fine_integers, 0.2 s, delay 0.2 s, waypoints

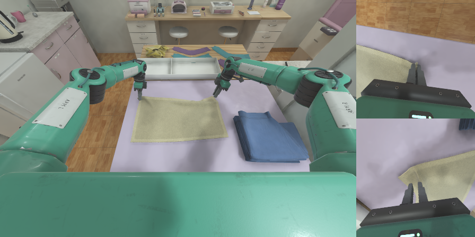R 712 -243 890, -14 25 -96, -99 -4 13, 13. L 724 258 847, -34 14 -93, 94 4 -34, 3. Base. Head 0 56. Camera 129 -2 1489, 55 0 -83, 0 -100 0
71172,-24343,88961,-21705,21147,4230,1333,72355,25822,84686,-19501,-19879,2091,277,0,0,0,-7,9806

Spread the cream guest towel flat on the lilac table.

70886,-18962,87690,-21819,21675,1392,33,72327,25882,84665,-19522,-19927,2058,16,60,12,2,1,9803
